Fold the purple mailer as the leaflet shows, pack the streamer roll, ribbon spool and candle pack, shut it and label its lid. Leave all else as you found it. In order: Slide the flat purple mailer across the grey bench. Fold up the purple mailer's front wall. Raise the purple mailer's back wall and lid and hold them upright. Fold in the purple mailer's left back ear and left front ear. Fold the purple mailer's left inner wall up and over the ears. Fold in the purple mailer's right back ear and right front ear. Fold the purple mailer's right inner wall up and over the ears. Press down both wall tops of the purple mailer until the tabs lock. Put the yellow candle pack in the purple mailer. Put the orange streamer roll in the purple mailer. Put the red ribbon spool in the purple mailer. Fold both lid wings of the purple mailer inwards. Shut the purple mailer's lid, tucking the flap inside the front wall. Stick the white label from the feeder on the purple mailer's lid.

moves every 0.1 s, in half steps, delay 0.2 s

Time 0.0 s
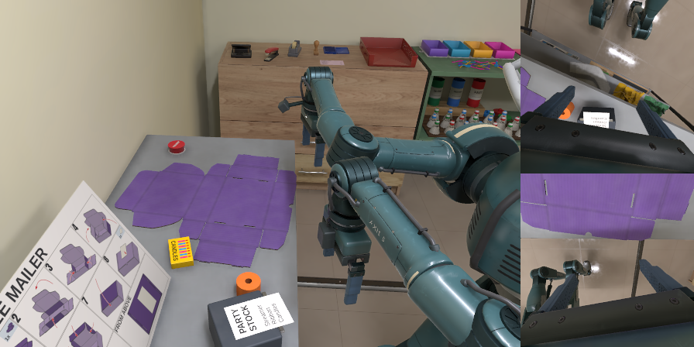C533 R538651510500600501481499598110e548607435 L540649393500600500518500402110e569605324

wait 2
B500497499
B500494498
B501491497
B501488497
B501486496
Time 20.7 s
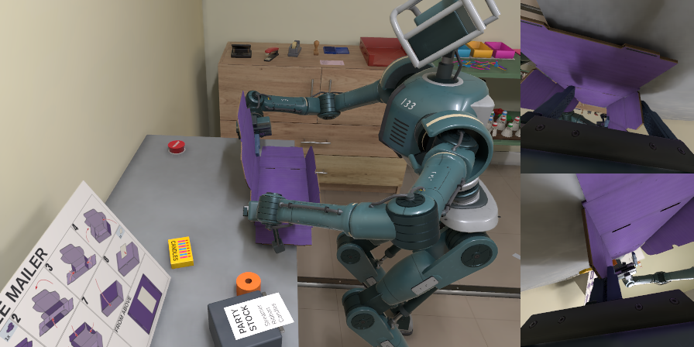C533 R498673545504545411598482496003e565662618 L512679480503564576400500504110e571622399

L513498555
L502500500
L499502433
R501504496 L499500398e551508472
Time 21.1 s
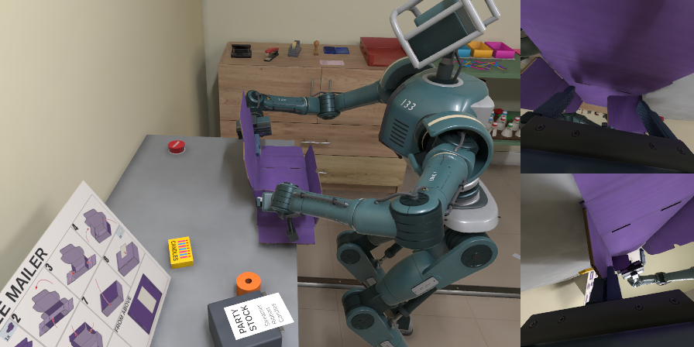C533 R498673545505545411598482496003e565662618 L518679489502565576400500502110e571621399

L505500398502498500500e557504472
L534502424500484500500
L562502457500470500500
L573500487500468500500
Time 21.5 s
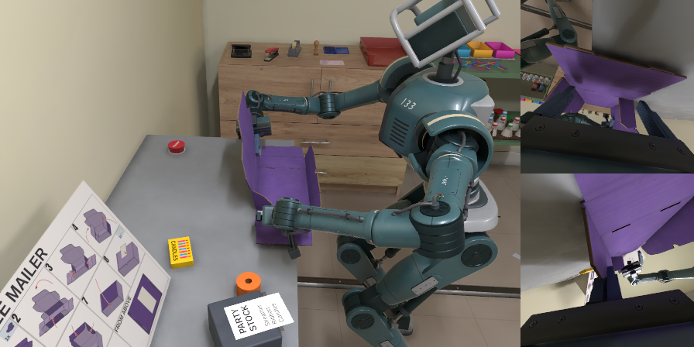C533 R497673545504545411598482495003e565662618 L519679471501564577400500502110e581622394

L562500510500472500500
L522500540500490500500
L480500562500510498500
L448502557500526498500
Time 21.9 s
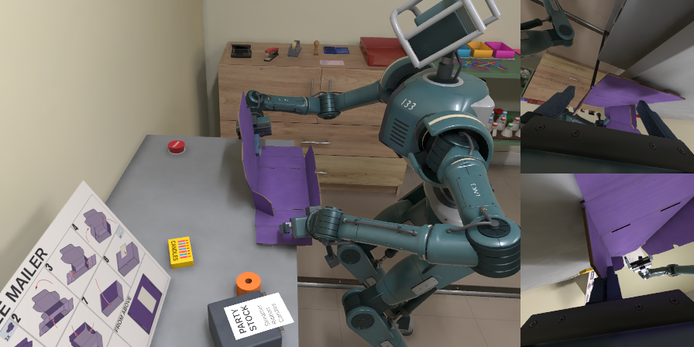C533 R497673545504545411598482495003e565662618 L533679467484564575402499480110e604626387

L434500544500532500500
L444498552500526500500e395486543
L465500570500518500500e413486543
L485500584e429488541
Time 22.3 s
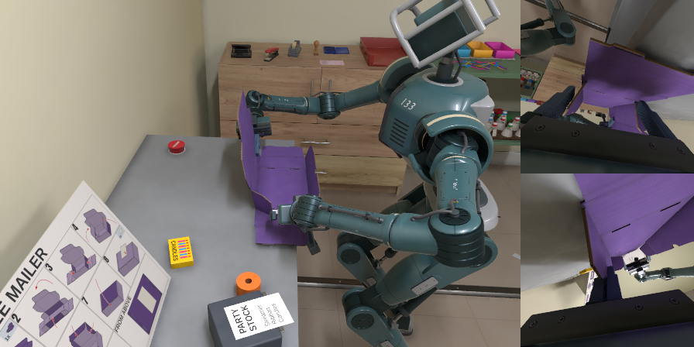C533 R497673545504545411598482495003e565662618 L524680479496564576400500495110e584623392

L496500587e443490538
L504498589
L505498585
L504500552
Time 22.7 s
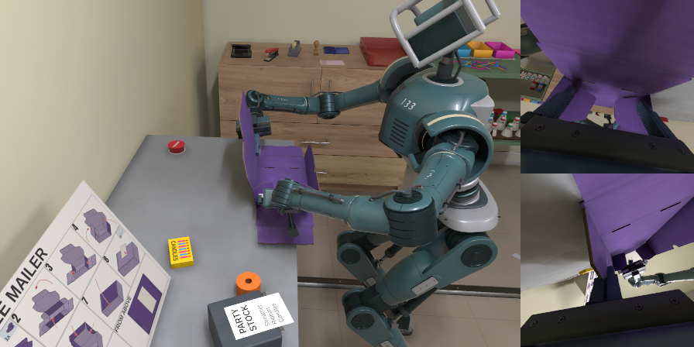C533 R497673545505545411598483496003e565662618 L519680495503565576400500503110e568620401

L501502512
L488500468
L477500436e529506475
L474502422
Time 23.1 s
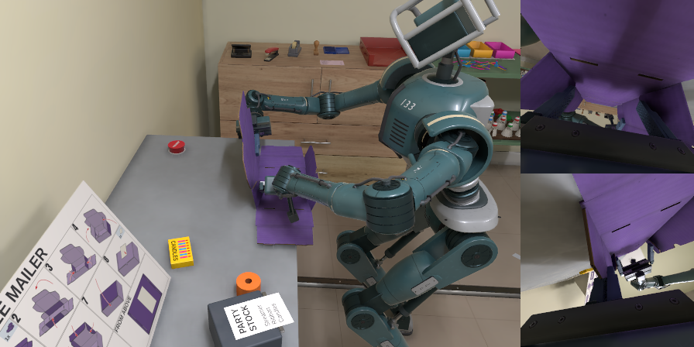C533 R497673545504546411598482495003e565662618 L520679507502564576400500503110e561620407

L473502420
L473502420
L472500422
Re498502500 L474500424e518500490
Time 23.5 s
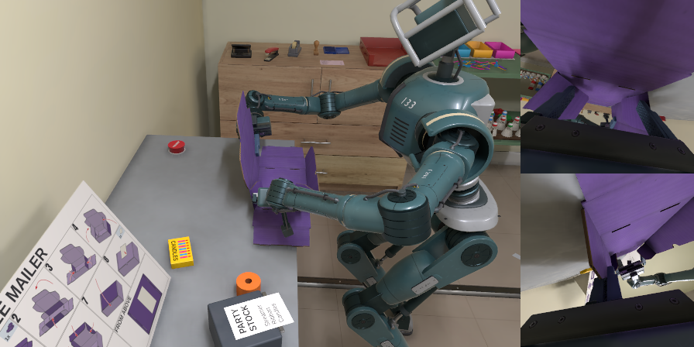C533 R497673545503545411598482494003e565662618 L515679491502564577400500503110e568622401

Re501510496 L477500429
L486500456
hold
hold
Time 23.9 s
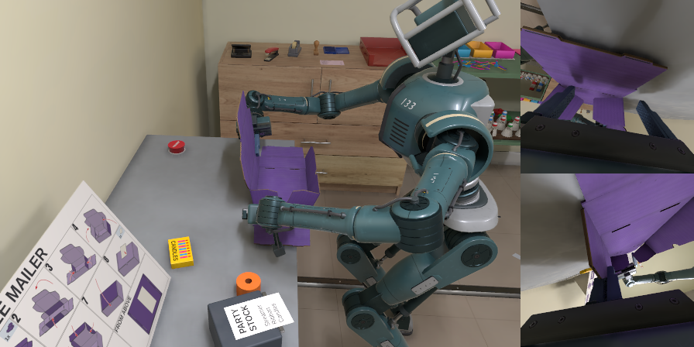C533 R497673545503545411598482495003e565663618 L509679474502564577400500503110e572623398

L499500502
L506500499
L543498490
L581496479498502500500
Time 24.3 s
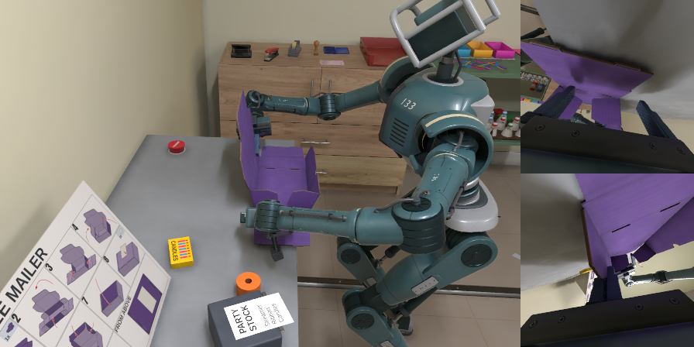C533 R497673545503545411598482495003e565663617 L509679473502564577400500503110e572623398

L591496458496502501500
L585500441494502499500
L582502430494500499500
L582504428494500499500
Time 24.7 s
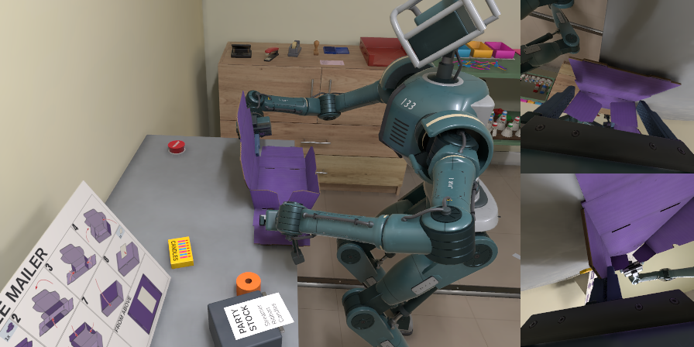C533 R497673545503545411598483495003e565663617 L523679467502565576400499503110e586623392

L580508428494502499500
L573520436493502497500
L550554466e546508502
L523580503498502499500e498506500
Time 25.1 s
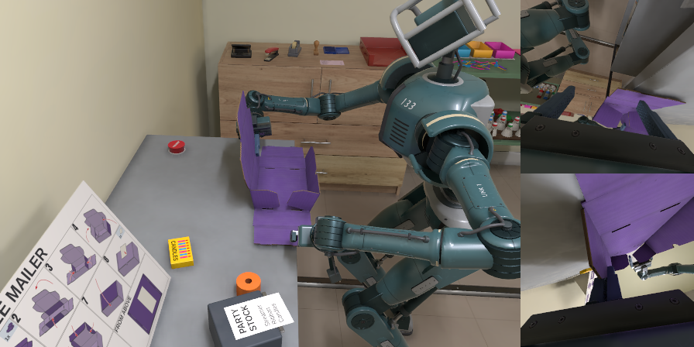C533 R497673545503545411598483495003e565663617 L540679452502569572400499503110e609626387

L506556544498500500500
L502510569499500504500
L498460560501500512500
L491430541501500520500
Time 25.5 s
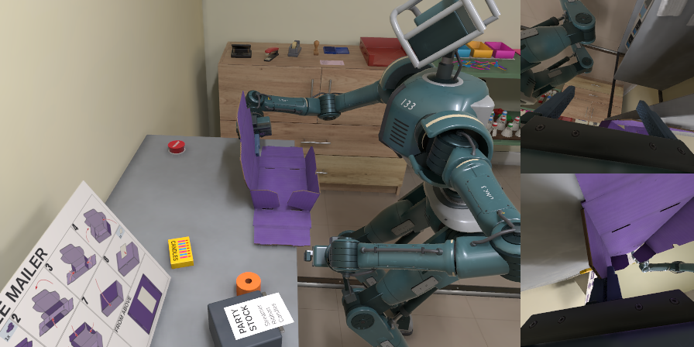C533 R497673545504545411598482495003e565663617 L547692451502571571400500504110e612627387

L485426542503502530500
L481436550504504534500
L478444554506504536500
L476452563509504537500
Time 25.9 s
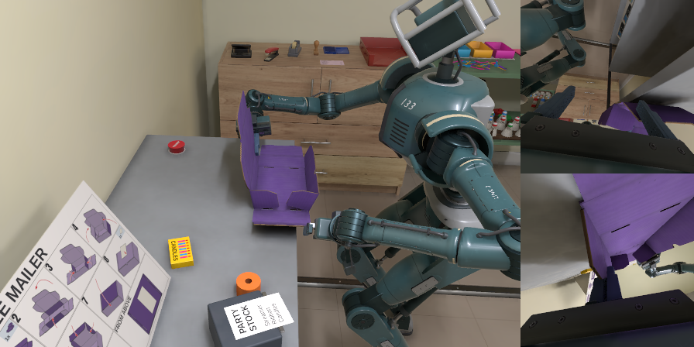C533 R497673546503546411598483494003e565663618 L546680462491570571401485502110e616627387

L477462567511506537500
R503504497500500502500 L479470571510506533500
R507504496501500512500 L487484575507504521500
R512504497499500523500 L493492576
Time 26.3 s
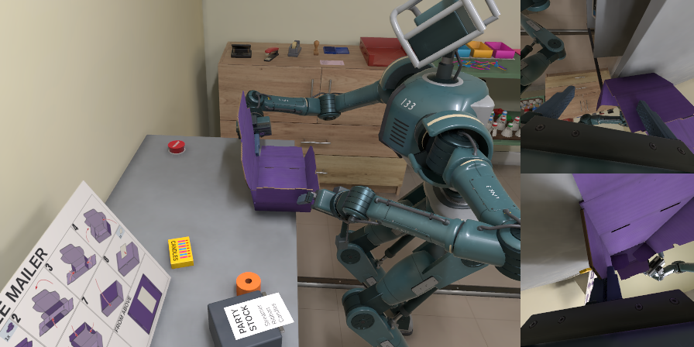C533 R497673545504545411598483495003e565663617 L541669475475561575409458503110e614627387

R514504499500502527500 L479494560
R514506499500502525500 L459494543e421486514
R510506498499500515500e516506509 L438494523e428480517
Re505504503 L433494513498500499500e435480519
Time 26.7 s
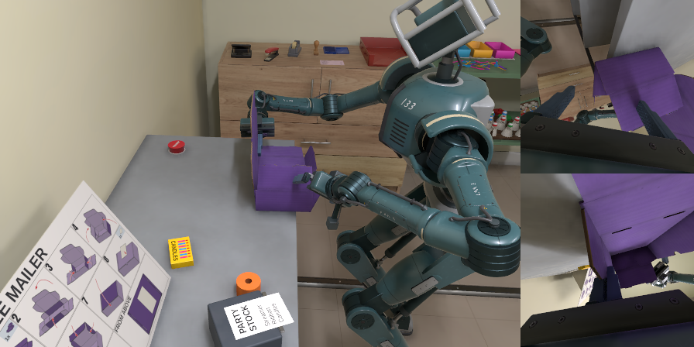C533 R499673545497545411600497495003e569665620 L538667490471556578414450503110e599625388

L450502522485494487500
R503506497 L474510537472488478500
L484516539465484473500
L488520527458482471500
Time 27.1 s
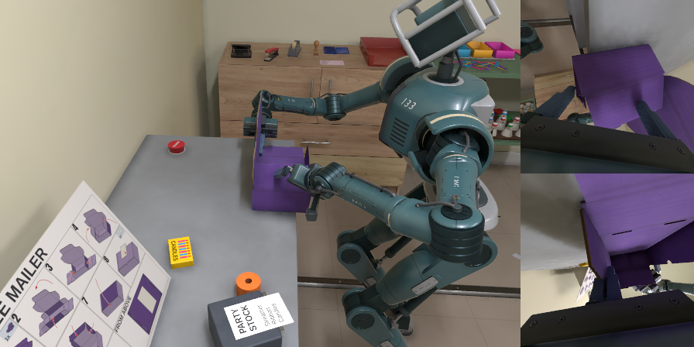C533 R500673545493545411600504494003e571666622 L526666495472560575411454504110e583620393

L490524517454484470500e412444574
L491528506450486473500e421444582
L493536496446488478500e428450589
L495546487444490482500e435460593
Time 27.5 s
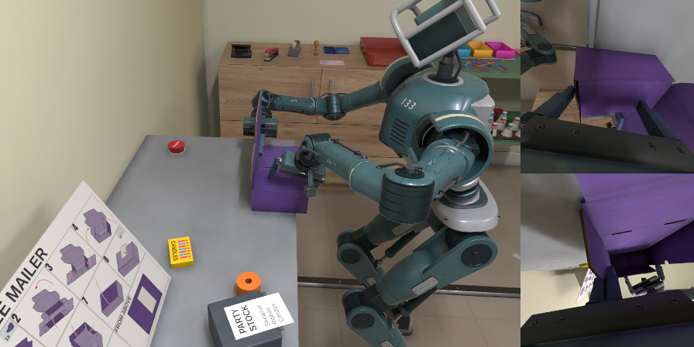C533 R500673545493546412600504494003e571665622 L524669501480585549403475504110e564609406

L501542479453506492500
L507530470466532504500
L510520463477550507500
L508514465481558508500
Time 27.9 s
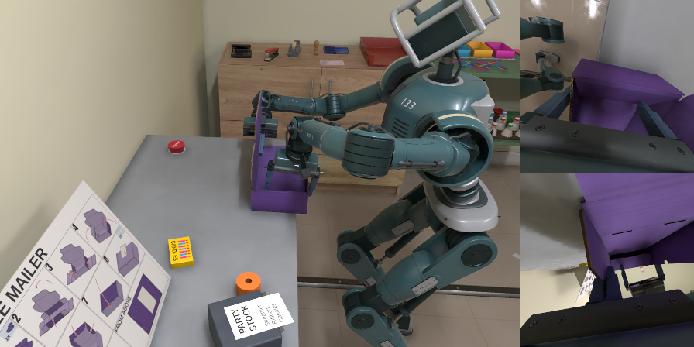C533 R500673545493545411600504494003e571665622 L523677500489598514401487508110e551600424

L505512468482558510500
L501510469480556513500e508492492
R502506501500498500500 L496506472478556513476e506488499
L489504478476554514500e502490501
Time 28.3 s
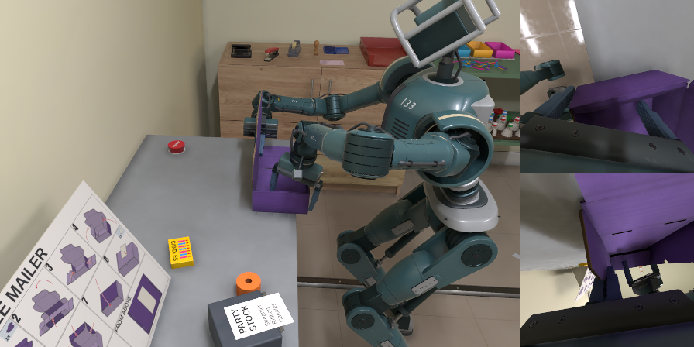C533 R500673544493545411600504494003e571666622 L525680493484599504415484549110e552601422

L485502481475552516500e501490506
L482498486475552518500e500488508
L477494491476550520500e498486511
L474492494474550522500
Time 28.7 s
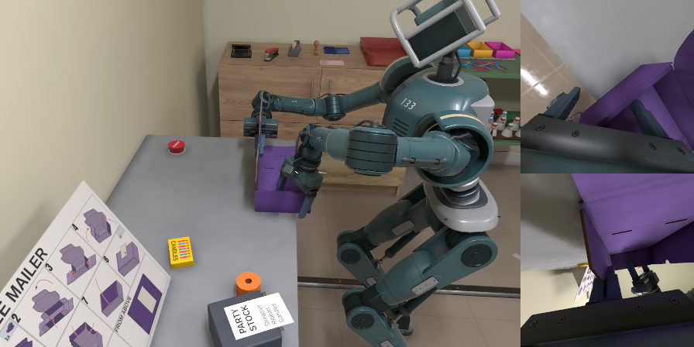C533 R500673544494545411600504496003e570666622 L523681488472596497445486582088e553598422

L474492496474550522500e499500502
L473490498474550522500e499510496
L477494507477536518484e490506511
L486502518479510509500
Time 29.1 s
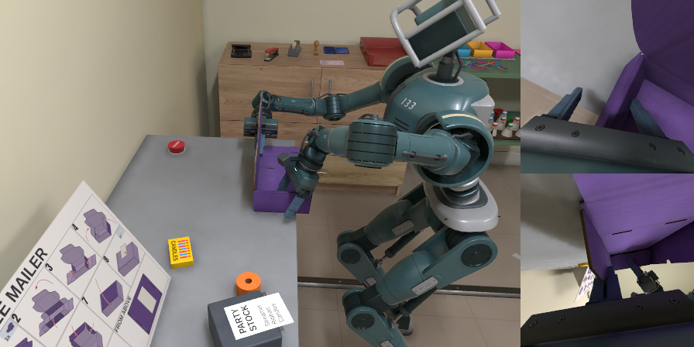C533 R500673544493545411600504495003e571666622 L518679487455589494483498598086e553596423

L495506522486496503474
L498508519
L499508515500498498479
L499506515
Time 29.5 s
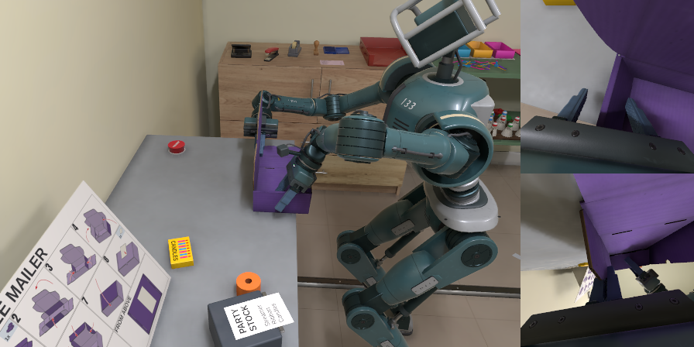C533 R500673544493545411600504494003e571666622 L515679490447584489497511599064e548596430

L500504508500500500483
L500504500
L499504496500500500490
L498506492500500500490
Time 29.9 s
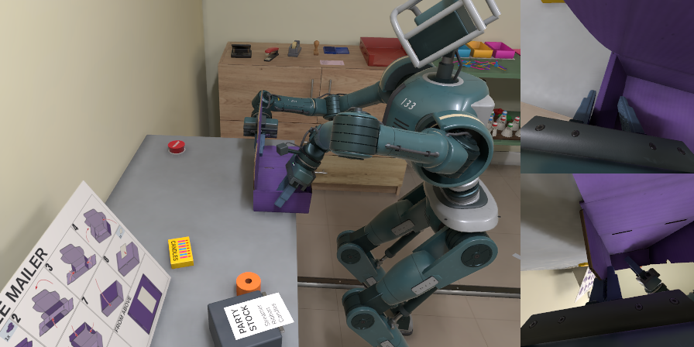C533 R500673545493545411600504495003e571666622 L515679492447584488496512599036e547597433

L498506490498498500490
L498506490496498499490
L496506493498500499490
L497508495503502497490
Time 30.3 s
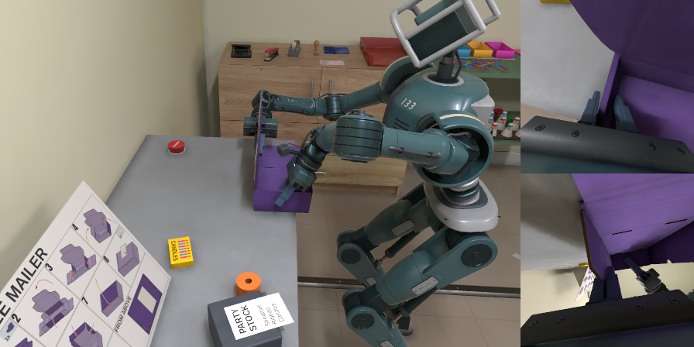C533 R500673545493545411600504495003e571666622 L515679492446584491498510600026e548597431

L498508499507504496490
L498508500511508495491
L498508500507506496493
L498508500501502498495
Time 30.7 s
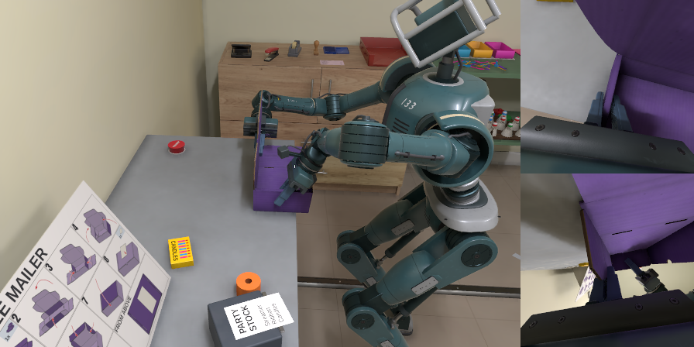C533 R500673545493545411600504494003e571666622 L515679491446584497501504600014e550598426

L498508500500500498495
hold
hold
R505506495500498500540
R505506495500498500540
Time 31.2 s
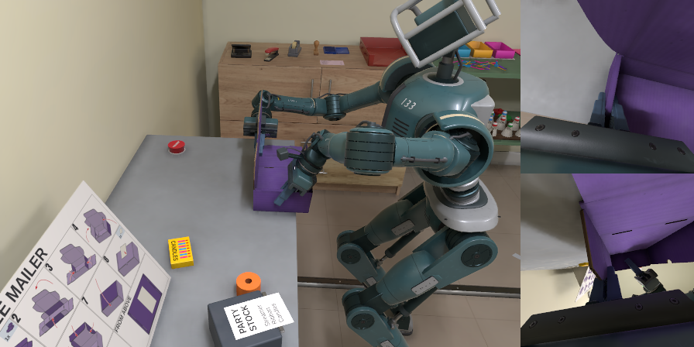C533 R500673545493545411600504494003e571666622 L515679491447585502505500600009e552599423

R501502496500498498540
R500500498500498498540
R500500500500500500535
R500500500 L500508500
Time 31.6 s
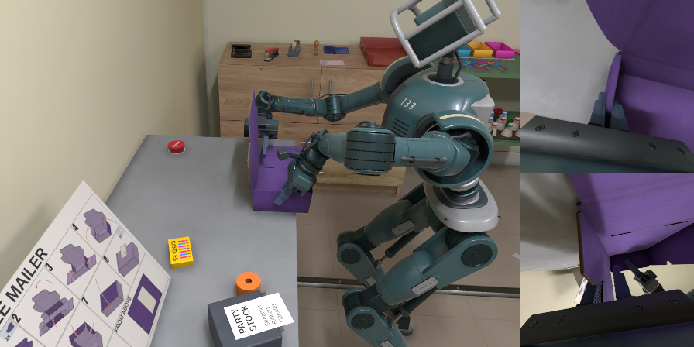C533 R501673545494545411600504495025e571666622 L515679491447585502505500600009e552599423

hold
hold
hold
hold
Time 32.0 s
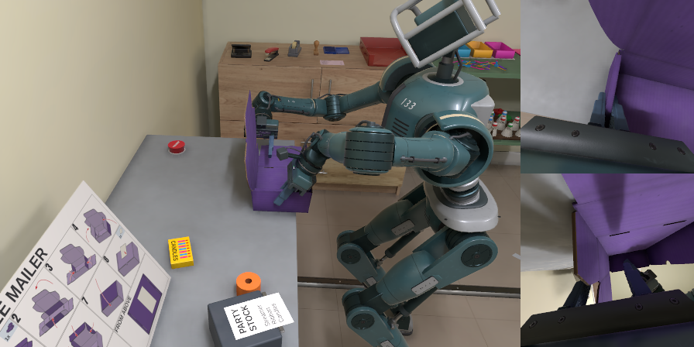C533 R501673544494545411600504495060e571666622 L514679491447585502504500600009e552599423

R500492516500500500540
R501478547500500500540
R507484566505500497540
R515510564513498493537
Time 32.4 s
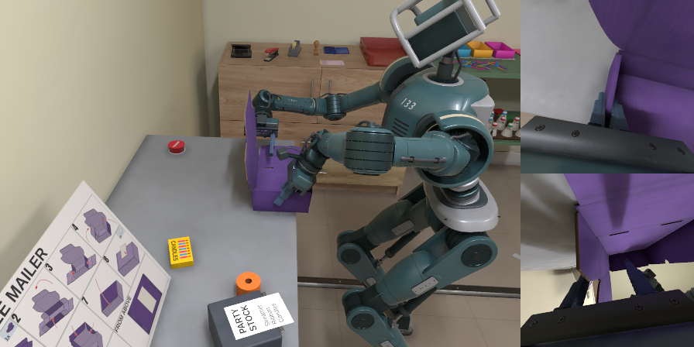C533 R501672547494545411600504495069e571666622 L514679491447585502504500600009e552599423

R526536549517498494500
R538556532518500496500
R551550509514500497500
R566524483
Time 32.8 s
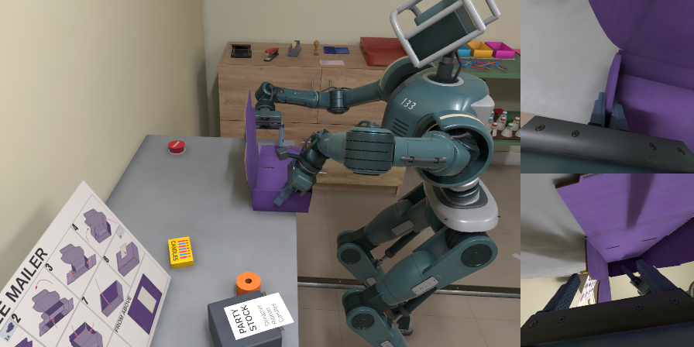C533 R505675560496554416600501496105e575662629 L514679491447585502504500600009e552599423

R557506454
R531500429
R512500454500498500500
R504500528
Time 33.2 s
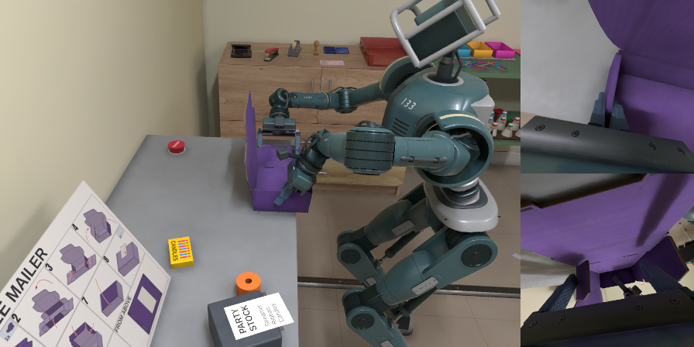C533 R517680554496558418600500495110e584664635 L514679491447585502504500600009e552599423

R503502583
R503500600
R514500585500508500500
R530502559500524500500
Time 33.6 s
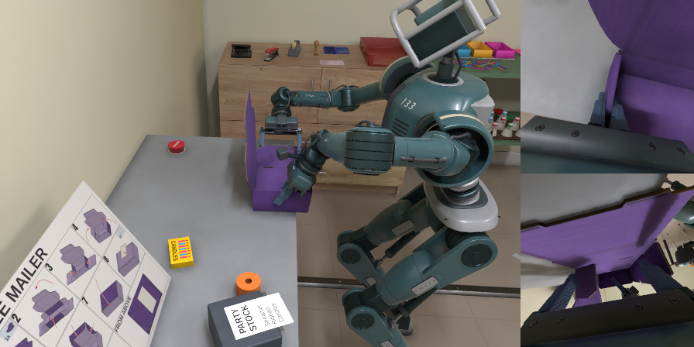C533 R519680562496558418600500496110e586663637 L514679491447585502504500600008e552599423

R541502527500532498500
R543500500500532498500
R526500471500520500500
R499500445500498500500
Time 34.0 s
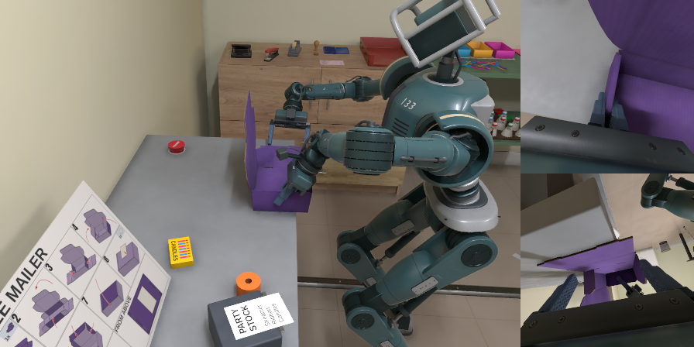C533 R526680573482558420598500478110e601657647 L514679491447585502504500600009e552599423

R473500438500480500500
R458500452500470500500
R460500454500470500500
R471500437500478500500
